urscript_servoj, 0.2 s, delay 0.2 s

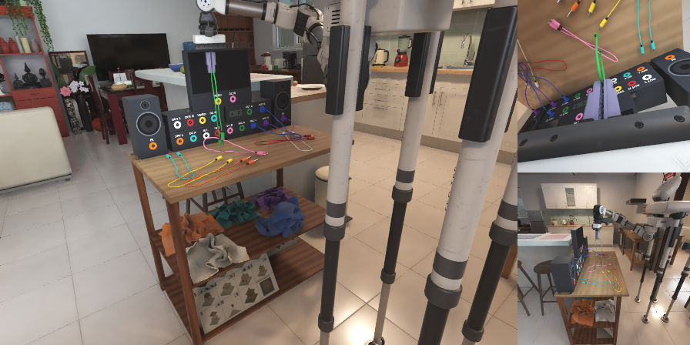R joints 30 114 -80 86 110 -99 71, 761 151 1146, 9 -1 -100, 21 98 1, 3. Torso joints 653. Base. Camera -313 671 1209, 77 -51 -39, -57 -82 -5
servoj([0.5319, 1.9981, -1.3985, 1.5022, 1.9116, -1.7215, 1.2471])
rq_move(248)
set_torso([0.653])
set_base([0.000, 0.000, 0.0000])

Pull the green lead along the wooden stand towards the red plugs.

servoj([0.4602, 2.0722, -1.3277, 1.3320, 1.9361, -1.8771, 1.4426])
rq_move(246)
set_base([0.000, 0.000, 0.0002])
